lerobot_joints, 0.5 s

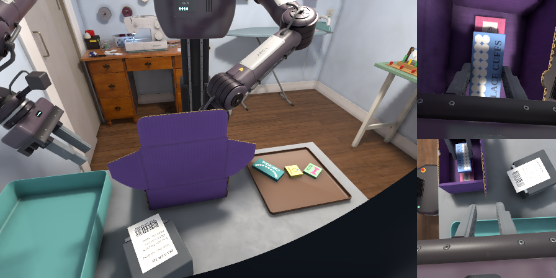R joints 97 30 -127 42 -60 63 -165, 626 -271 1060, -7 57 -82, 99 12 0, 30. L joints 70 13 -103 68 -47 -1 -118, 519 -53 876, 6 -38 -92, -99 -17 0, 48. Torso joints 856. Base. Camera 1003 -33 1371, -79 8 -60, 9 100 1
{"right_j1.pos": 96.6, "right_j2.pos": 30.2, "right_j3.pos": -127.4, "right_j4.pos": 41.7, "right_j5.pos": -60.4, "right_j6.pos": 62.9, "right_j7.pos": -165.1, "right_grip.pos": 28, "left_j1.pos": 70.3, "left_j2.pos": 12.9, "left_j3.pos": -102.5, "left_j4.pos": 68.0, "left_j5.pos": -46.7, "left_j6.pos": -1.5, "left_j7.pos": -117.7, "left_grip.pos": 44, "t1.pos": 855.6, "forward.pos": 0.0, "left.pos": 0.0, "turn_left.pos": 0.0}

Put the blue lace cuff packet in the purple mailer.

{"right_j1.pos": 96.6, "right_j2.pos": 30.2, "right_j3.pos": -127.5, "right_j4.pos": 41.5, "right_j5.pos": -60.3, "right_j6.pos": 63.1, "right_j7.pos": -165.1, "right_grip.pos": 28, "left_j1.pos": 68.3, "left_j2.pos": 11.3, "left_j3.pos": -103.9, "left_j4.pos": 64.6, "left_j5.pos": -44.4, "left_j6.pos": -1.4, "left_j7.pos": -119.3, "left_grip.pos": 57, "t1.pos": 855.6, "forward.pos": 0.0, "left.pos": -0.1, "turn_left.pos": 0.0}
